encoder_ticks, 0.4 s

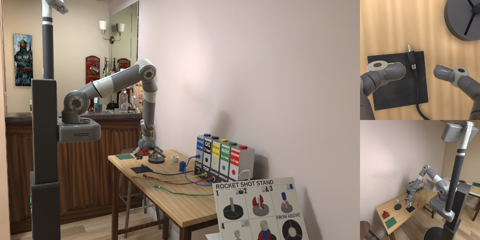R joints 13 57 33 115 -67 6 72, 540 237 71, 14 40 -91, 99 -11 10, 40, tips 0 -33 158, 30 124 157, 0 30 160, -30 124 157. Torso joints 910. Base. Camera -171 -1487 622, 48 86 -15, 87 -48 5
2200,2701,2424,3359,1286,2112,2870,40,0,-33,158,30,124,157,0,30,160,-30,124,157,910,0,0,2048

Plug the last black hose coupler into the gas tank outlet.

2197,2710,2419,3357,1285,2102,2870,40,0,-34,157,30,124,157,0,30,160,-30,124,157,910,0,0,2048
